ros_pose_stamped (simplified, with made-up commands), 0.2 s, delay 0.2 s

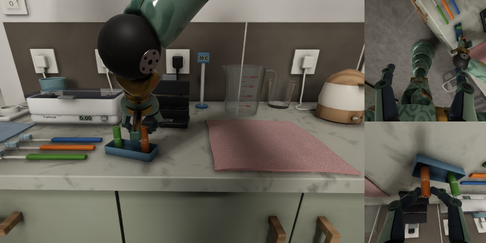R 385 -244 54, 46 -35 -82, 60 80 0, 10, tips 0 -10 96, 0 11 97. L 357 -31 352, 0 0 -100, 0 -100 0, 83, tips 0 50 96, 0 -49 97. Camera 101 -66 196, 67 -65 -35, -70 -72 0
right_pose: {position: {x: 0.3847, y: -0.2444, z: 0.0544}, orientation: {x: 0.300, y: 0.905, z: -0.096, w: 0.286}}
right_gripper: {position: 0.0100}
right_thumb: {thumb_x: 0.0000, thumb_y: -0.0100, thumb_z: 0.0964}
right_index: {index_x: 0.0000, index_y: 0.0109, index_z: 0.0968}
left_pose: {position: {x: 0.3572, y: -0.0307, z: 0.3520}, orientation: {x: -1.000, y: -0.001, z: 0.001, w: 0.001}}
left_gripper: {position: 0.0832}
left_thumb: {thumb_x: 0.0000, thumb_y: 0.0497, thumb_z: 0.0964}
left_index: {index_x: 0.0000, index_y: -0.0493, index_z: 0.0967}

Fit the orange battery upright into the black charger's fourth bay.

right_pose: {position: {x: 0.3978, y: -0.2742, z: 0.1003}, orientation: {x: 0.300, y: 0.905, z: -0.097, w: 0.286}}
right_gripper: {position: 0.0000}
right_thumb: {thumb_x: 0.0000, thumb_y: -0.0026, thumb_z: 0.0936}
right_index: {index_x: 0.0000, index_y: 0.0017, index_z: 0.0936}
left_pose: {position: {x: 0.3567, y: -0.0304, z: 0.3523}, orientation: {x: -1.000, y: -0.001, z: 0.001, w: 0.001}}
